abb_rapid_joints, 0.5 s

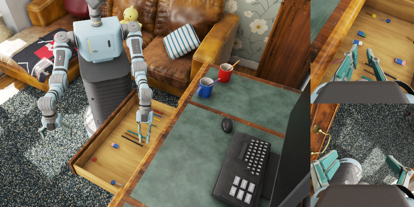R joints 68 11 45 0 -112 0, 552 -319 117, 3 -7 -100, -17 -98 7, 120. L joints 67 -6 35 7 -66 -16, 692 107 110, 58 -21 -79, -34 -94 0, 25. Torso joints 134. Camera 1423 -44 1139, -67 19 -72, 28 96 0
T_ROB_R: MoveAbsJ [68.4,10.8,45.4,0.0,-111.6,0.0], vmax, fine, tool0;
T_ROB_R: g_MoveTo 120.0;
T_ROB_L: MoveAbsJ [67.0,-6.3,35.4,7.5,-65.5,-15.9], vmax, fine, tool0;
T_ROB_L: g_MoveTo 24.6;
Set_torso [133.6];

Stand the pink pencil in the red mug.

T_ROB_R: MoveAbsJ [69.0,10.8,45.3,-0.1,-112.2,-0.1], vmax, fine, tool0;
T_ROB_L: MoveAbsJ [67.2,-6.4,36.3,7.4,-66.5,-15.7], vmax, fine, tool0;
Set_torso [83.4];
